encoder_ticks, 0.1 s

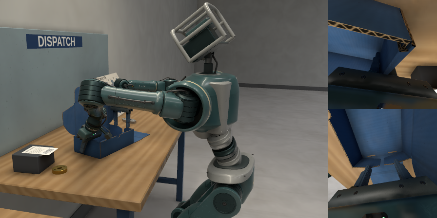R joints 83 26 -80 87 -95 96 -25, 498 -95 86, -1 2 -100, 100 -8 -1, 65. L joints 103 35 -122 101 -109 51 -112, 547 154 25, 43 -6 -90, 13 99 -1, 15. Torso joints 317. Base. Camera -275 1167 515, 38 -90 -23, -92 -40 2
2996,2346,1136,3041,964,3138,1761,65,3222,2448,657,3193,803,2628,774,15,317,0,0,2048

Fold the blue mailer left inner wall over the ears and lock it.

2994,2346,1135,3040,963,3137,1760,64,3221,2449,653,3204,771,2627,798,15,316,0,0,2048
